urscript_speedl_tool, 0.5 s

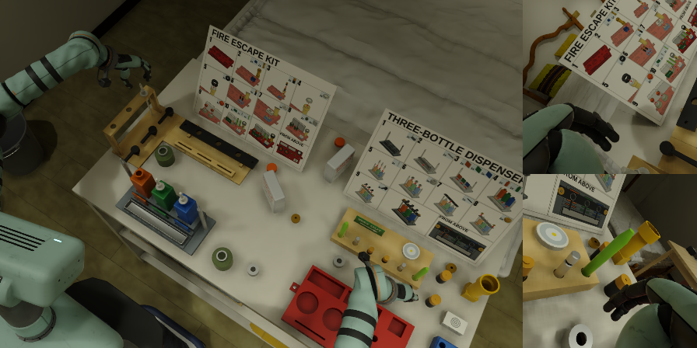R 338 1136 224, 0 100 0, 100 0 -5, 53, tips 12 7 104, 20 73 106, 5 72 105. L -355 988 803, 0 100 -1, -79 -1 -61, 39, tips 13 -14 105, 20 -65 105, 6 -65 106. Base. Camera 1192, 0 89 45, 100 0 0

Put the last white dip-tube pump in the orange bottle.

speedl(in_tool([0.000, 0.000, 0.000, 0.00, 0.00, 0.00]), a=5) # right
rq_move(87) # right
set_thumb([0.000, 0.000, 0.000]) # right
set_index([0.000, 0.000, 0.000]) # right
set_middle([0.000, 0.000, 0.000]) # right
speedl(in_tool([-0.018, -0.008, 0.013, 0.01, 0.00, -0.13]), a=5) # left
rq_move(131) # left
set_thumb([0.000, 0.000, 0.000]) # left
set_index([0.000, 0.000, 0.000]) # left
set_middle([0.000, 0.000, 0.000]) # left
set_base([0.000, 0.000, 0.000])
